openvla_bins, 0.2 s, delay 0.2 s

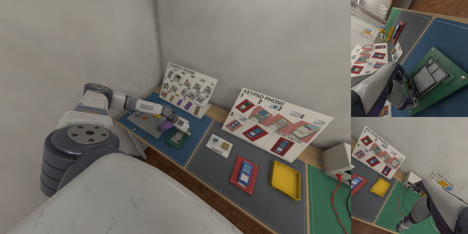R 554 225 168, 0 64 77, 62 -60 50, 96, tips 15 -12 123, 21 106 124, 4 106 125, -13 107 122, -28 104 102. L 54 98 800, 17 38 91, -83 -44 34, 18, tips 18 -23 107, 17 -69 108, 6 -43 68, -10 -41 61, -22 -40 55. Head 39 50. Camera 1545, 0 -64 -77

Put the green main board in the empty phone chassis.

128 128 128 128 128 128 255 128 128 128 128 128 128 128 128 128 128 128 128 128 128 128 128 129 129 116 121 134 39 128 128 128 128 128 128 128 128 128 128 128 128 128 128 128 128 128
